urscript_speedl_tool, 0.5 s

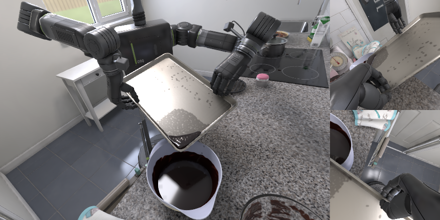R -147 319 487, 48 77 42, -64 64 -43, 0, tips 16 44 122, 21 61 125, 4 56 125, -13 55 122, -28 56 109. L 149 322 516, -19 97 17, 78 4 63, 3, tips 15 -37 123, 20 -55 124, 4 -56 124, -12 -55 121, -28 -57 109. Camera 543, -8 61 79, 99 13 0

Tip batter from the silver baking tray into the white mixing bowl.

speedl(in_tool([0.000, 0.000, 0.000, 0.00, 0.00, 0.00]), a=5) # right
rq_move(255) # right
set_thumb([0.000, 0.000, 0.000]) # right
set_index([-0.001, 0.000, 0.001]) # right
set_middle([0.000, 0.000, 0.000]) # right
set_ring([0.002, -0.002, 0.001]) # right
set_little([0.002, 0.001, -0.001]) # right
speedl(in_tool([0.000, 0.000, 0.000, 0.00, 0.00, 0.00]), a=5) # left
rq_move(255) # left
set_thumb([0.000, 0.000, 0.000]) # left
set_index([0.000, 0.000, 0.000]) # left
set_middle([0.000, 0.000, 0.000]) # left
set_ring([0.000, 0.000, 0.000]) # left
set_little([0.000, 0.000, 0.000]) # left
